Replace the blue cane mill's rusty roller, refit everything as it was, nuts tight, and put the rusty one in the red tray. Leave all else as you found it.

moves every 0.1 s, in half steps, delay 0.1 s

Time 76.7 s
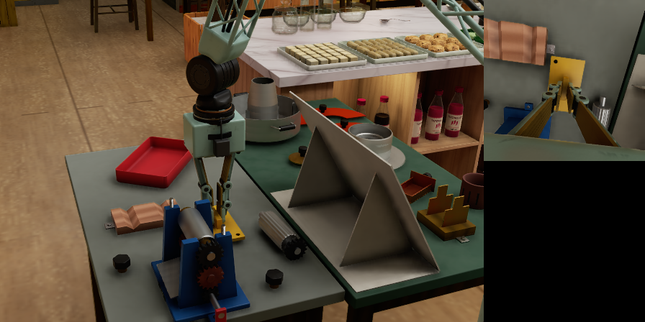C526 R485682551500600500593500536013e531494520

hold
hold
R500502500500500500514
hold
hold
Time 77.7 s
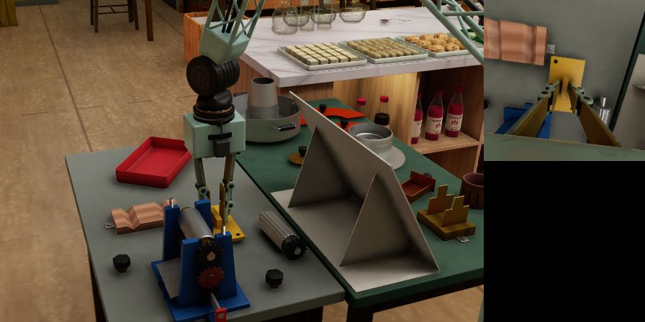C526 R485682551500600500593500536027e532493519

R499418488
R496408478
R496404458
R494410442
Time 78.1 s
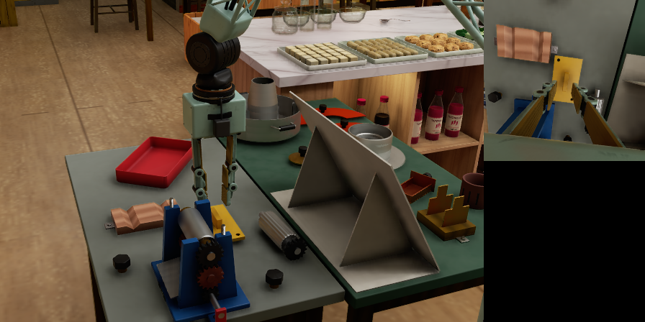C526 R485665548500600501593500536056e541480510

R490422430
R492430419
R489440411
R488448404
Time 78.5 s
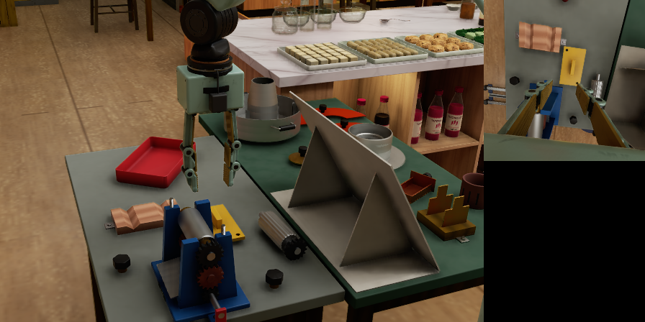C526 R483648532499600501593500536066e547468495

R489456401
R488466400
R489482401
R490502406
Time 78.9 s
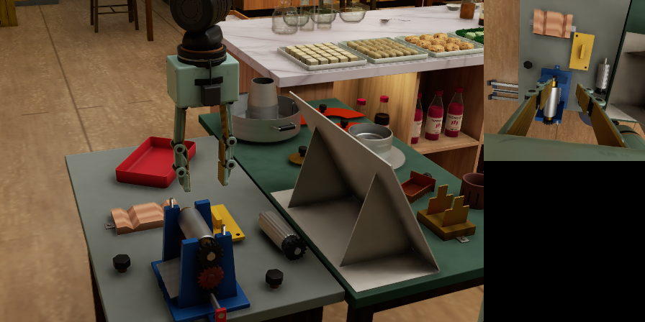C526 R481639509500600502593499536066e550462481

R491530424
R494554445
R495572466
R498578481
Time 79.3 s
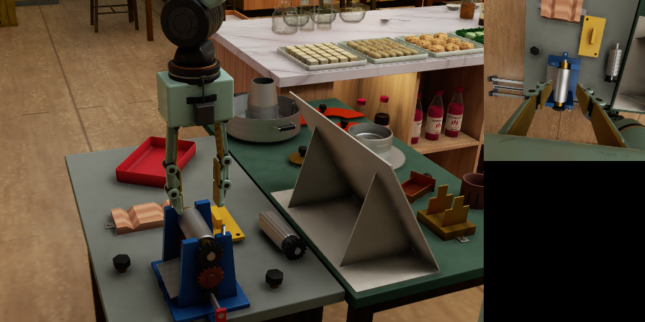C526 R480649496501600501593499536066e542466476

R501566494
R500548500
R500522500
R500508500
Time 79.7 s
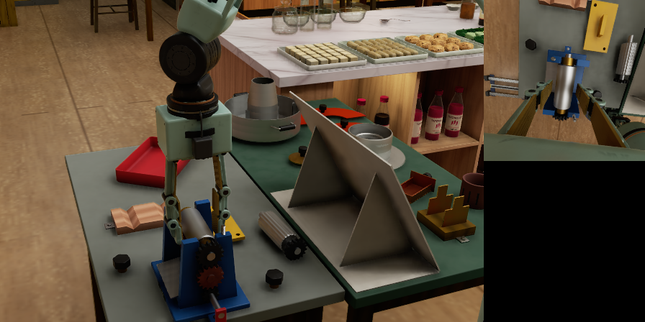C526 R480659496501600500593499536066e535472478

hold
R500498500500500500467
hold
hold
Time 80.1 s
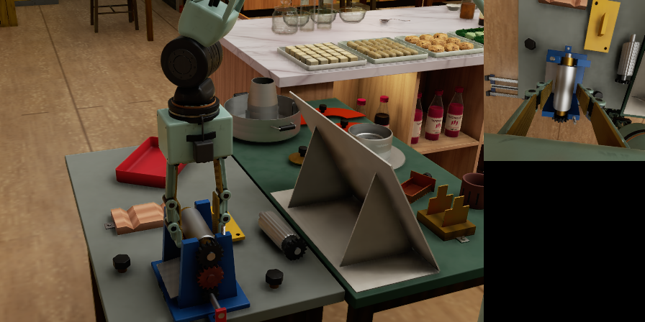C526 R480659496501600500593499536066e535472478

hold
hold
hold
hold
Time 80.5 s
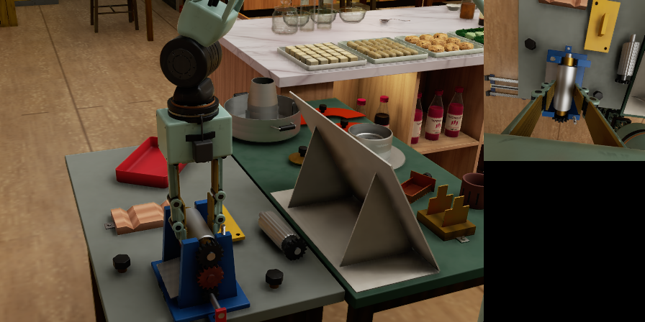C526 R480659496501600500593499536046e535472478

hold
R500480500
R500458500
R500426500
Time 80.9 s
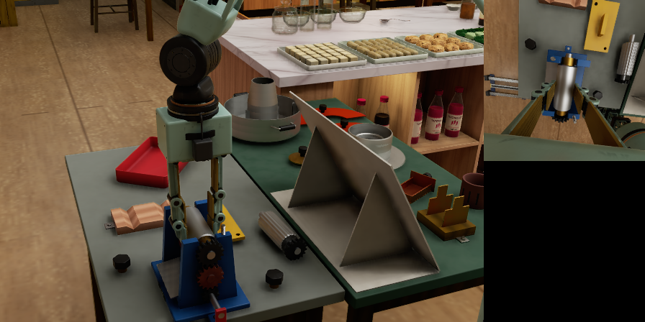C526 R480656495501600500593499536046e538470478

R498404501
R498404504
R493420510
R475444531
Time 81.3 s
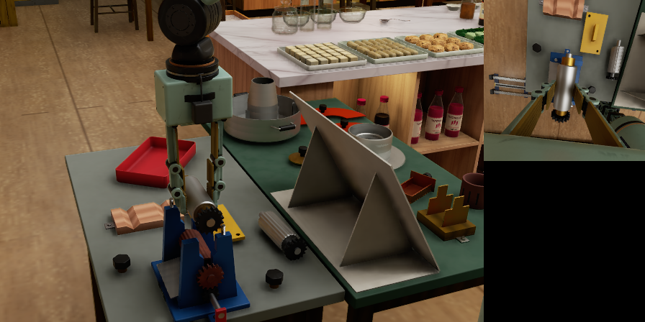C526 R479638496500600500593500536046e549461475

R461462551
R445482573
R438494584
R434502589
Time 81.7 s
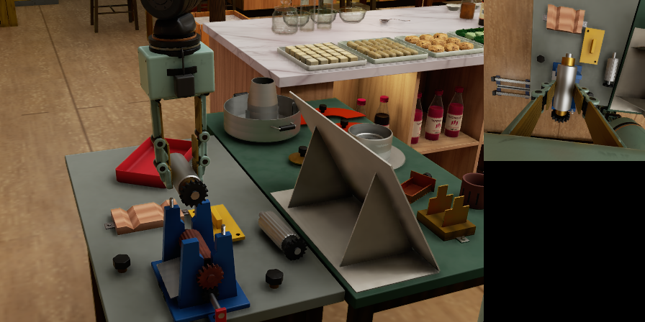C526 R469633510502600499593498536046e545466482

R436508588504500505500
R436514588
R437516587
R437522587
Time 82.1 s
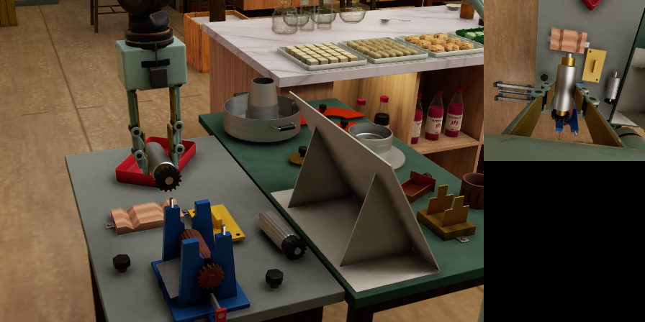C526 R455637529502600499593499536046e536476493

R439528585
R441540581
R443548577
R449562568504502505500
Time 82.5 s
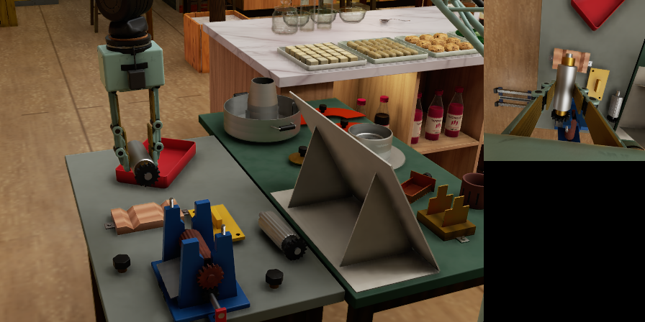C526 R441647548502600499593499536046e525491504

R454572559
R466584545
R478588531
R488574514
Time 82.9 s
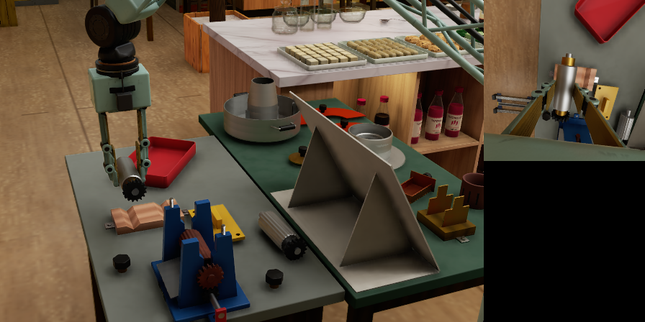C526 R434666557501600499594499535046e516507513

R495552504
R500522497
hold
hold
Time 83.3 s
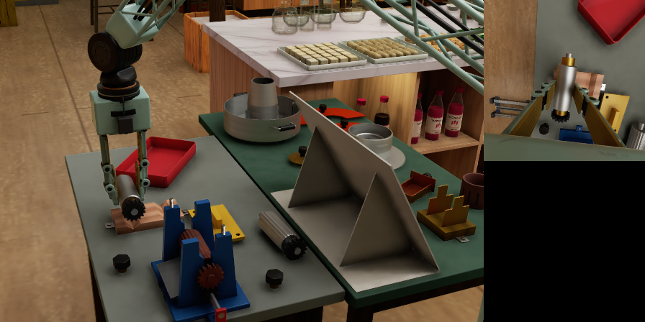C526 R434672557500600500594500535046e513511514

hold
R502512499
R504526495
R504536495
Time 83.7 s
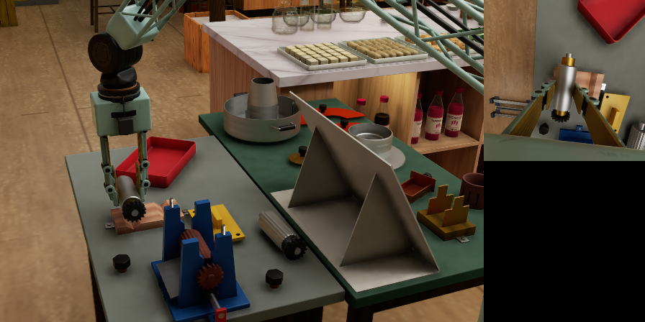C526 R434677556500600500594500535046e512513514

R503530498500498500500
R500522500
R498514501
R500504500
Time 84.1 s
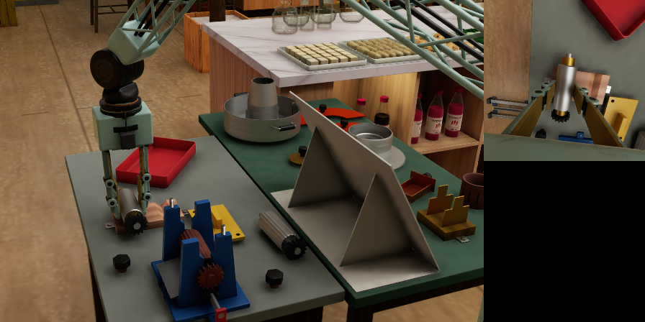C526 R434682556500600500593500536046e510517515

hold
hold
hold
R500502500500500500514
